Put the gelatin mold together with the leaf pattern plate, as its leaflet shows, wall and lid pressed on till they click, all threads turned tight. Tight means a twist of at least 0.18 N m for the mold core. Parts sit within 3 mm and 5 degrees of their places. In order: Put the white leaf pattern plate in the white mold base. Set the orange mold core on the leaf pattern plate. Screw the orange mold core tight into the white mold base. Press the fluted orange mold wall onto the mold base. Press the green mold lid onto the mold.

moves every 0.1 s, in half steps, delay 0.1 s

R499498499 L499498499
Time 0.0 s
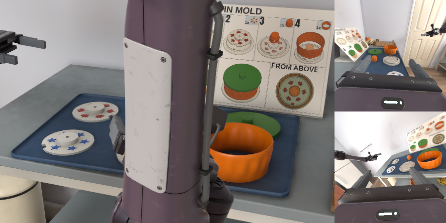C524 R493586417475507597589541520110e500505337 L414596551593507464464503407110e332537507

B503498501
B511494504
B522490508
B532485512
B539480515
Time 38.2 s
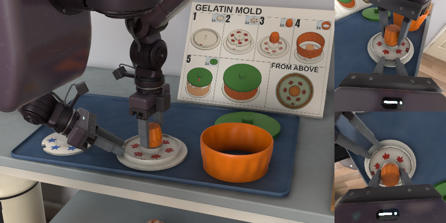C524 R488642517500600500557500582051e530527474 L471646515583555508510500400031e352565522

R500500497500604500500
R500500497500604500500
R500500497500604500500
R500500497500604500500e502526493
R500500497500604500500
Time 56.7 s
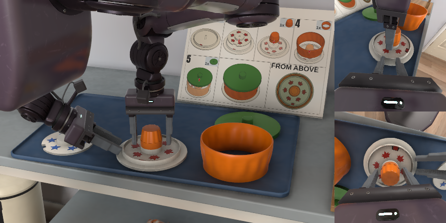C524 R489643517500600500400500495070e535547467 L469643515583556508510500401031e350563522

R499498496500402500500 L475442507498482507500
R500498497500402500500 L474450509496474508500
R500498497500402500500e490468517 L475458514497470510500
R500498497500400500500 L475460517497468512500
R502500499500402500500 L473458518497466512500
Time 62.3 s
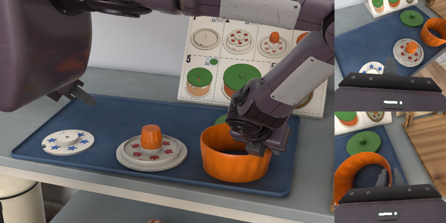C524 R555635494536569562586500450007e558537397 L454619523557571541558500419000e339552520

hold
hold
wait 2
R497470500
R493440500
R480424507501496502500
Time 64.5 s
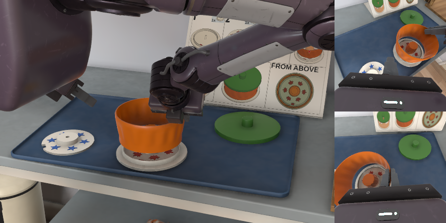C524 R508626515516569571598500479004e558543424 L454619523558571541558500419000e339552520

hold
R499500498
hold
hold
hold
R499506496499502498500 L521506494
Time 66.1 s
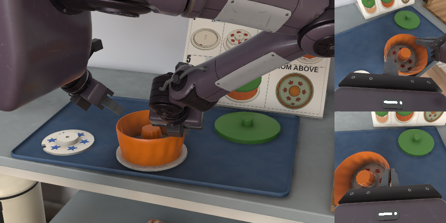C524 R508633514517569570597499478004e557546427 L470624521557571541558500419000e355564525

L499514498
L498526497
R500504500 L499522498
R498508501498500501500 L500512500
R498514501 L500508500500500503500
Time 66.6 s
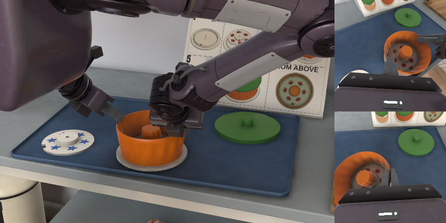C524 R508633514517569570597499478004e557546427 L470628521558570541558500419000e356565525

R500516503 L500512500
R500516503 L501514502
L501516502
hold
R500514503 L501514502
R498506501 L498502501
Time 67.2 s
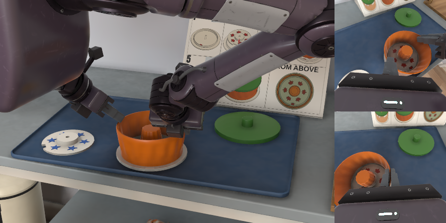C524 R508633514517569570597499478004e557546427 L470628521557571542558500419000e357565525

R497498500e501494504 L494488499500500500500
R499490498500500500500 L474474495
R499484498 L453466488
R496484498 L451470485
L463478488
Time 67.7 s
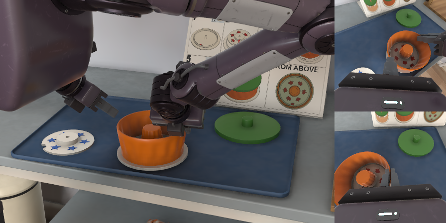C524 R508632514517570570598498478004e557545427 L464623520557571542558500419000e349560523

L478488494
L490496497
hold
L498500497
hold
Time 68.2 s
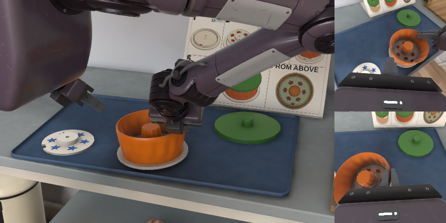C524 R508632514517569570598499478005e557545427 L460621519557571542558500419000e346558523

hold
hold
R499506498
R499514498500500500532
hold
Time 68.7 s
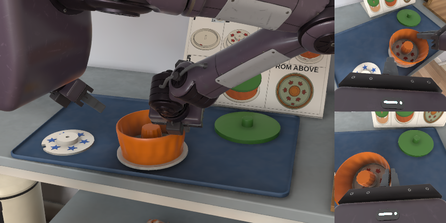C524 R508633514517569570597499478004e557545427 L460621519557571542558500419000e346558523

hold
R498500497
hold
hold
hold
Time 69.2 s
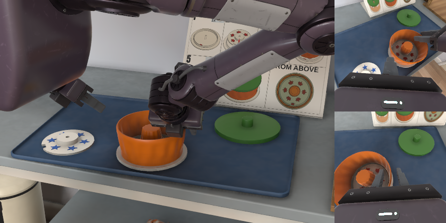C524 R508634514517569570597498478037e557546428 L460621519557571542558500419000e346558523

hold
hold
hold
R500500497
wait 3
R501470494 L494498502500512497540
R505446494500500500520 L486498505500524497540
R531458514501506502500 L479498508500530497540
R562482539503510500500 L478498511501534494540
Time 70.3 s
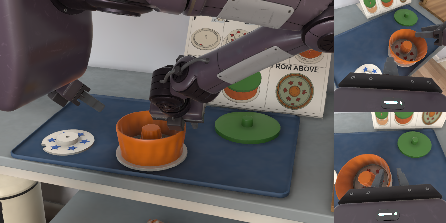C524 R509628514517569570597498478037e558543424 L459621520562570536551500414002e342554522

R580502552504512499500 L480498513501536494540
R579514555504514499500 L480498513501538494530
R578518554503514500500 L478496511501538494500
R578516554502512499500e494504532 L476496511501536494500
R577516552503512498500e492506536 L477496510501536494500
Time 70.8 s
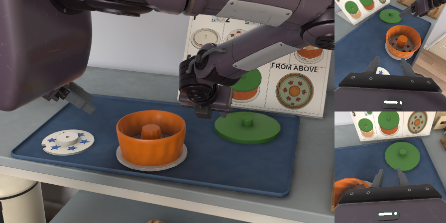C524 R531629530526567569594500465052e557543428 L452620524574566511515499401061e331540516

R573514550504512499500e491508534 L477498510499538496500
R559512538503510500500 L477498513499538496500
R541506527502508499500 L478496511501534494500
R521502512 L482498506502528496500
L487498502500518497500
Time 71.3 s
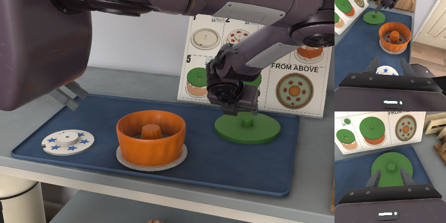C524 R546632541533566568590500457057e555545434 L446620527577563487484500401061e330538516

L494498499500510500500
L499498498500504500500
R499500498
hold
hold
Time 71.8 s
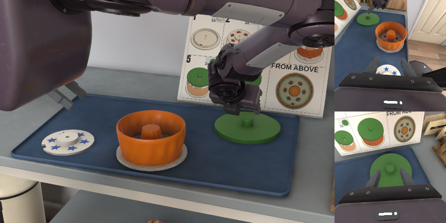C524 R547632541533565568590499457057e555545434 L445620527576562480475500403061e330538516

L499498498
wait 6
L500498497
hold
hold
R508522514501500502500
R516544528
R516548531 L502500499
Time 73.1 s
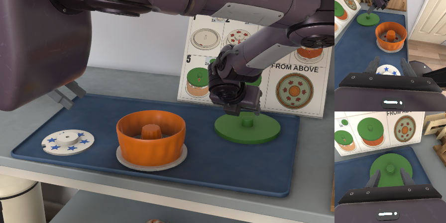C524 R548636544533565568590500457057e553548438 L445620527576562480475500403061e330538516

R513538528
R509524516
R504512505
R501504502500500500500
R502500499
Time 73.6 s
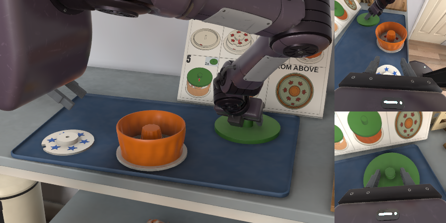C524 R550644549533565568590500457057e550552442 L445620527576562480475500403061e331538516

hold
R500498497500500500460
R500498497500500500460
R499498498500500500460
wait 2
R500498497500500500460
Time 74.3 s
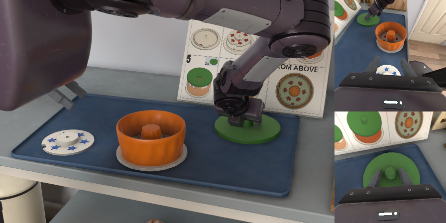C524 R550644549533566568590500457044e550552443 L445620527576562480475500403061e331538516

R500498497500500500470
hold
hold
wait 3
R500470497
R499440498
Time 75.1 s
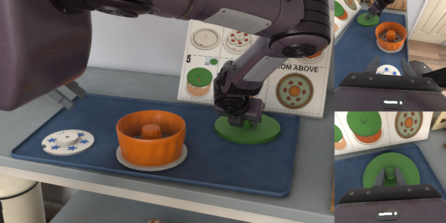C524 R550642549533566568590500457028e551551442 L445620527576562480475500403061e331538516

R495418496
R486410491
R461420479500492500500
R436440468500484500500e515470471
R421462462500482500500e510478477
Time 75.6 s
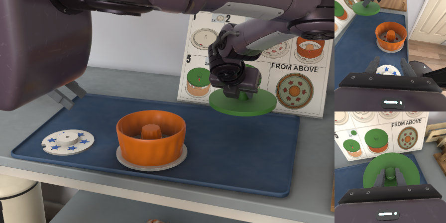C524 R544623546530566569592500460028e555543435 L445620527576562480475500403061e330538516

R413476458500482500500
R409490456500484500500
R409496456500484500500
R409498456500484500500
R409500456501484502500
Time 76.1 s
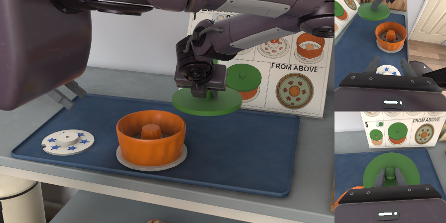C524 R517618533517566573597500477028e558541429 L445620527576562480475500403061e331538517

R408500454501482502500
R409500453500482500500e497504510
R411500455500482500500e494504519
R417502460502484499500
R441512472502488499500
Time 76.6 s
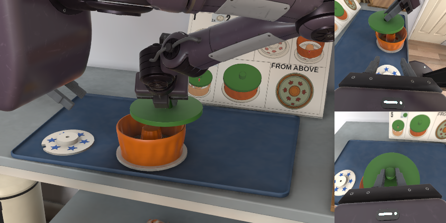C524 R495619521506566575600500492028e557542431 L445620527576562480475500403061e331538517

R468522481500494500500
R487518490
R495508494501498502500
hold
R500500497500500500500
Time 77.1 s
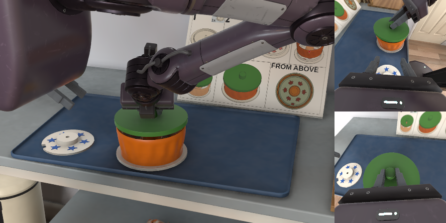C524 R488622518502565576600500497028e555545434 L445620527576562480475500403061e331538517

hold
hold
hold
R498502497
R498508497
R499512496
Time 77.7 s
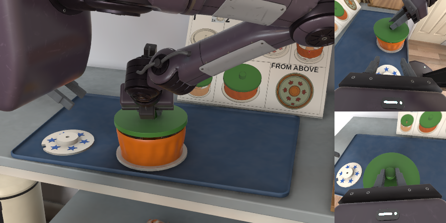C524 R488623518502566575600500497028e555545435 L445620527576562480475500403061e331538516

R500512497
R500512497
R500510497
R500506497
hold
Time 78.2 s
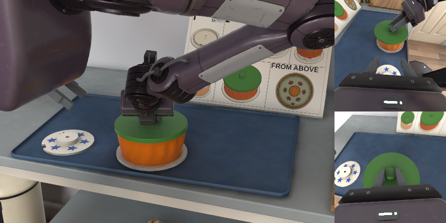C524 R488626518502566575600500497028e554546436 L445620527576562480475500403061e331538517

hold
R499506498500500500500
R500510500497500500500
R501516502
R501522502496500501500
R501528504493500500500
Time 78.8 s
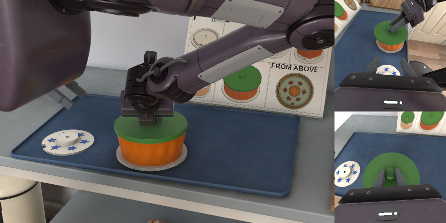C524 R488627518503566575600500497028e554547436 L445619527576562480475500403061e331538517

R502530506
R502532506
R501530504
R501522502497498500500
R500510500
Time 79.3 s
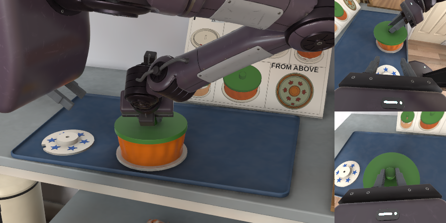C524 R488627518503566575600500496028e554547436 L445620527576562480475500403061e331538517

R500502497500498500500
R500494497502498499500
R500488497
R498484497
R498486497503500500500
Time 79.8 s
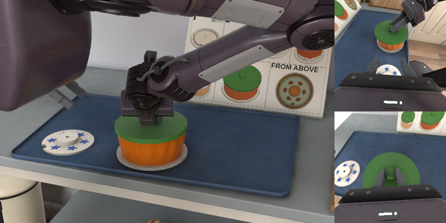C524 R488626518502566575600500497028e555546436 L445620528576562480475500403061e330538517

R500490497
hold
hold
hold
hold
hold
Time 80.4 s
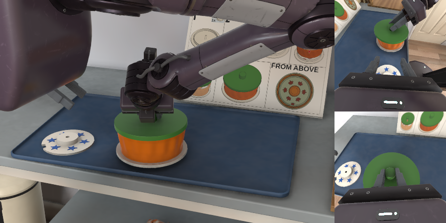C524 R488625518502566575600500497028e555546435 L445620527576562480475500403061e331538516

R500506497
R500514497500500500528
hold
hold
hold
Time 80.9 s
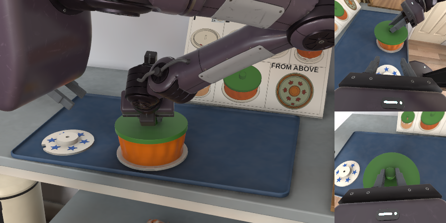C524 R488627518502566575600500497034e554547436 L445620527576562480475500403061e331538516

R499500496
hold
hold
hold
hold
R500472490
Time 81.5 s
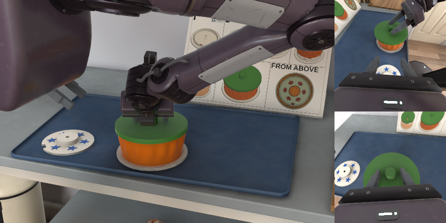C524 R488627518502566575600500497056e554547436 L445620527576562480475500403061e331538517

R507446480
R533442467
R557450457e524450412
R573462450e515456391
R580472450e502470370
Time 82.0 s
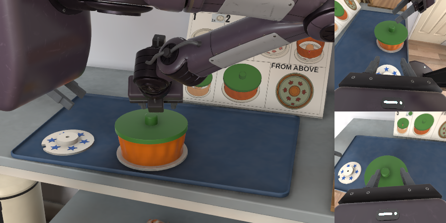C524 R495615512502566575600500497056e559539422 L445620527576562480475500403061e331538517

R581478451e489474370
R578478454
R561482461
R541488474
R522494489
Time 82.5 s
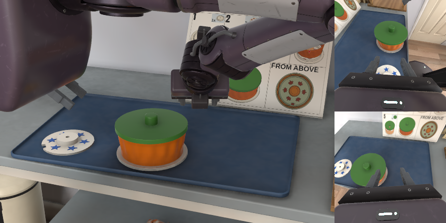C524 R516609499502566575600500497056e556531389 L445620527576562480475500403061e331538517

hold
hold
hold
hold
hold
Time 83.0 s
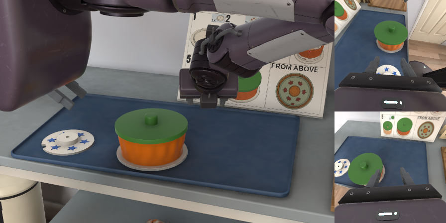C524 R519608498502566575600500497056e555530386 L445620527576562480475500403061e331538517

hold
hold
hold
hold
hold
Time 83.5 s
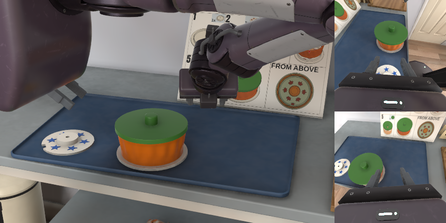C524 R519608498502566575600500497056e555530386 L445620527576562480475500403061e331538517

hold
hold
hold
hold
hold
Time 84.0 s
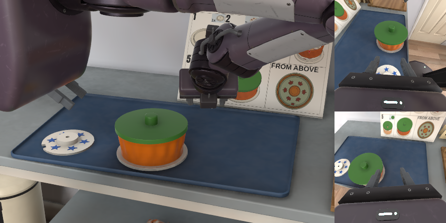C524 R519608498502566575600500497056e555530386 L445620527576562480475500403061e331538517

done
